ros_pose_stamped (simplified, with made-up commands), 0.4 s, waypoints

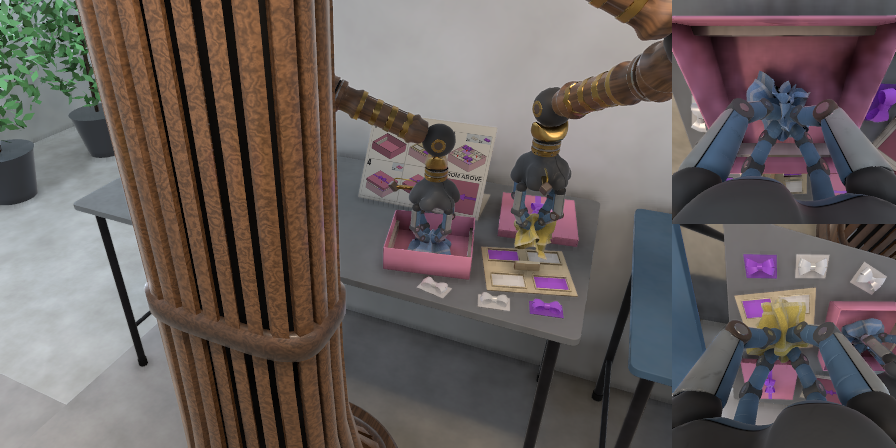R 424 -453 185, 1 0 -100, 56 83 0, 9, tips 0 -17 175, 16 -2 176, 0 11 176, -16 -1 175. L 467 -201 54, -1 0 -100, 56 83 0, 5, tips 0 13 176, 15 0 175, 0 -12 175, -18 1 174. Base. Camera -765 -524 858, 77 38 -52, 43 -90 -3
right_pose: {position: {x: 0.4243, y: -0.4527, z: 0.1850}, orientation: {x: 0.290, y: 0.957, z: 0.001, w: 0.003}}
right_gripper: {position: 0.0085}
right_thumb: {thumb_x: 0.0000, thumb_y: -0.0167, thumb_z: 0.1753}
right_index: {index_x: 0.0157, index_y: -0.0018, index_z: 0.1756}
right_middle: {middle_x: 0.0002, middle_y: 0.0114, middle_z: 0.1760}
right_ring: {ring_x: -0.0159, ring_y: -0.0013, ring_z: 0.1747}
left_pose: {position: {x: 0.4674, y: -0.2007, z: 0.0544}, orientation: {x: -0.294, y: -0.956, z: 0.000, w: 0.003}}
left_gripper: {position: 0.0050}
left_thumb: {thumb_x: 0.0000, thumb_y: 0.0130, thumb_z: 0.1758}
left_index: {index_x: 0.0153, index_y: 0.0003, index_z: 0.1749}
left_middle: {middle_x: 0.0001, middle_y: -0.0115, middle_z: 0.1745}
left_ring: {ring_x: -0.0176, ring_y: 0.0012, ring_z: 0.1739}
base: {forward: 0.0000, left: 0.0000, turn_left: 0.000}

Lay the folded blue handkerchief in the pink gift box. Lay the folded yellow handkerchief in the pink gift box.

right_pose: {position: {x: 0.4245, y: -0.4528, z: 0.1848}, orientation: {x: 0.290, y: 0.957, z: 0.002, w: 0.003}}
right_gripper: {position: 0.0000}
right_thumb: {thumb_x: 0.0000, thumb_y: 0.0014, thumb_z: 0.1639}
right_index: {index_x: -0.0130, index_y: -0.0002, index_z: 0.1557}
right_middle: {middle_x: -0.0002, middle_y: -0.0191, middle_z: 0.1535}
right_ring: {ring_x: 0.0117, ring_y: -0.0003, ring_z: 0.1556}
left_pose: {position: {x: 0.4673, y: -0.2004, z: 0.0240}, orientation: {x: -0.294, y: -0.956, z: 0.001, w: 0.000}}
left_gripper: {position: 0.0000}
left_thumb: {thumb_x: 0.0000, thumb_y: 0.0080, thumb_z: 0.1698}
left_index: {index_x: 0.0033, index_y: 0.0003, index_z: 0.1648}
left_middle: {middle_x: 0.0001, middle_y: -0.0005, middle_z: 0.1645}
left_ring: {ring_x: -0.0066, ring_y: 0.0002, ring_z: 0.1659}
base: {forward: 0.0000, left: 0.0002, turn_left: 0.000}
